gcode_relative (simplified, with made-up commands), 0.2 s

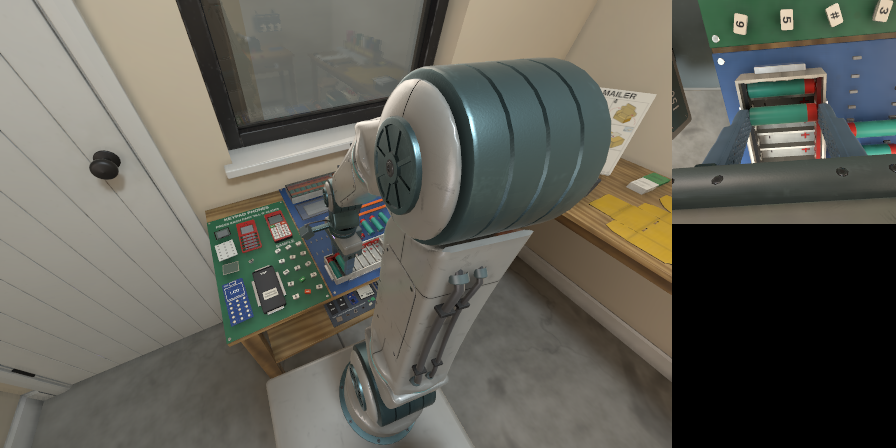R 352 -36 43, 0 0 -100, 100 8 0, 64. Base. Camera -2 121 586, 64 -25 -72, -37 -93 0

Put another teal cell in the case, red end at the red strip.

G91 G1 X0.0 Y0.0 Z-3.0 A0.0 B0.0 C0.0 S73.8
